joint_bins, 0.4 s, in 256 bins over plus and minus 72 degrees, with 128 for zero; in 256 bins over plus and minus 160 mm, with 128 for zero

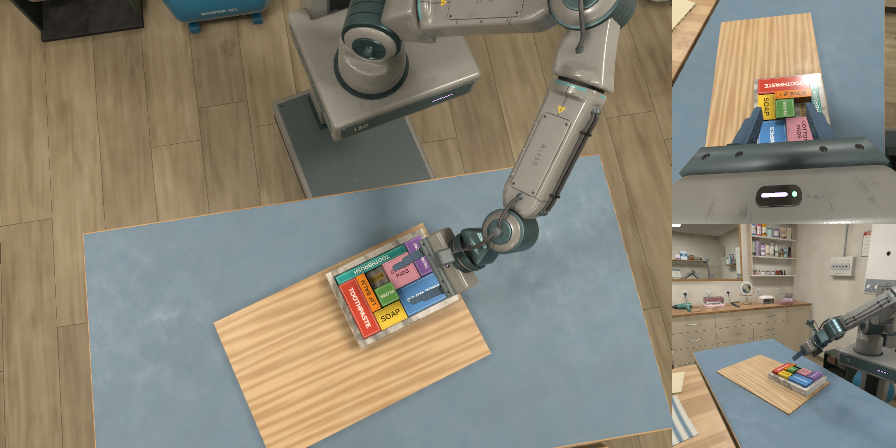R joints -54 52 -69 113 3 36 -98, 532 -119 148, 5 -71 -70, -100 -8 0, 59. Torso joints 489. Base. Camera 564 -270 1105, -19 7 -98, 36 93 -1

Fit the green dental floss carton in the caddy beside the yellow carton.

115 125 122 125 126 141 131 136 128 128 128 128
